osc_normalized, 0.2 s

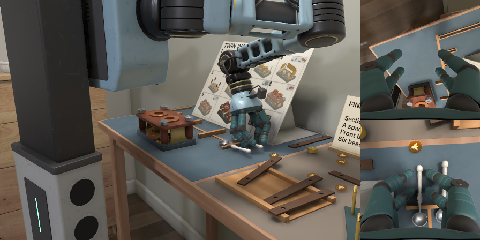R 358 -193 845, -11 -39 -92, -96 28 0, 19, tips 18 -18 131, 19 17 131, -19 17 131, -19 -17 131. L 404 317 951, 0 0 -100, 84 -54 0, 59, tips 18 38 131, 19 -38 131, -19 -38 131, -19 38 131. Base. Camera -441 -746 1179, 66 70 -27, 72 -70 -3

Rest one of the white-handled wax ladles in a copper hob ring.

[0.000, -0.001, -0.003, 0.000, 0.000, 0.000, 0.85, 0.000, 0.039, 0.000, 0.000, -0.034, -0.001, 0.000, -0.040, -0.001, 0.000, 0.040, -0.001, 0.000, 0.000, 0.000, 0.000, 0.000, 0.000, -0.06, 0.000, 0.000, 0.000, 0.000, 0.000, 0.000, 0.000, 0.000, 0.000, 0.000, 0.000, 0.000, 0.000, 0.000, 0.000]
